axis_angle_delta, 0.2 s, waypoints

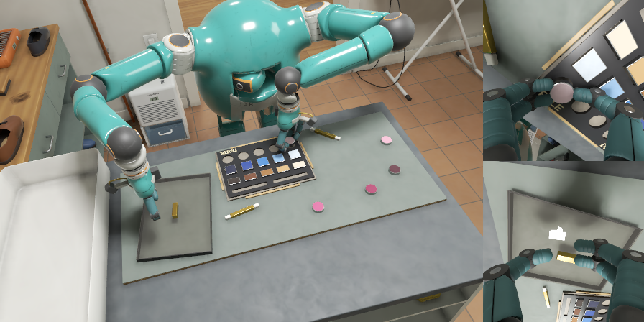R 554 -383 86, 0 0 -100, -99 -16 0, 27, tips 0 -23 129, 12 21 130, -12 22 130. L 389 33 28, 0 0 -100, 71 -70 0, 24, tips 0 20 129, 12 -20 130, -12 -21 130. Base. Camera 1187 -213 877, -67 8 -74, 22 97 -10

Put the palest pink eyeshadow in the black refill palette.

right position: 0.0 0.0 0.0; rotation: -0.72 -0.25 -0.65 0.1; thumb: 0.0 0.1 0.0; index: 0.0 -0.1 0.0; middle: 0.0 0.0 0.0
left position: -0.1 0.0 -0.5; gripper: 0.9; thumb: 0.0 -0.4 -0.1; index: 0.0 0.3 -0.1; middle: 0.0 0.4 -0.1
base: 0.0 0.0 0.0
